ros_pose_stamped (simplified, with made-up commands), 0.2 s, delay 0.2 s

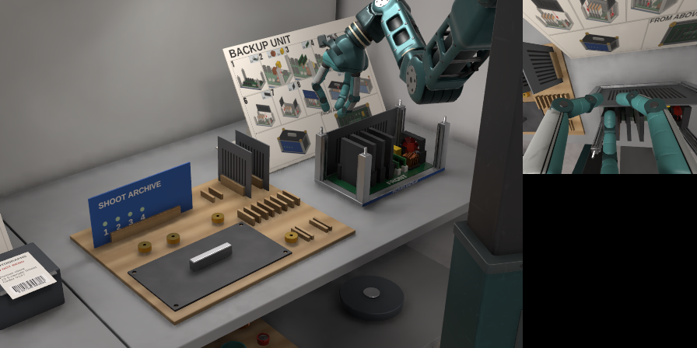R 589 98 162, 3 16 -99, -14 -98 -16, 24, tips 0 -20 152, 17 10 152, -18 11 152. Base. Camera -926 557 816, 87 -17 -46, -19 -98 -1
pose: {position: {x: 0.5894, y: 0.0984, z: 0.1623}, orientation: {x: -0.994, y: 0.073, z: -0.009, w: 0.081}}
gripper: {position: 0.0241}
thumb: {thumb_x: 0.0000, thumb_y: -0.0200, thumb_z: 0.1523}
index: {index_x: 0.0172, index_y: 0.0100, index_z: 0.1523}
middle: {middle_x: -0.0183, middle_y: 0.0106, middle_z: 0.1524}
base: {forward: 0.0000, left: 0.0000, turn_left: 0.000}

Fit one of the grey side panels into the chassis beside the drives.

pose: {position: {x: 0.5660, y: 0.2044, z: 0.1709}, orientation: {x: -0.986, y: 0.158, z: -0.015, w: 0.057}}
gripper: {position: 0.0239}
thumb: {thumb_x: 0.0000, thumb_y: -0.0195, thumb_z: 0.1523}
index: {index_x: 0.0170, index_y: 0.0098, index_z: 0.1523}
middle: {middle_x: -0.0174, middle_y: 0.0104, middle_z: 0.1527}
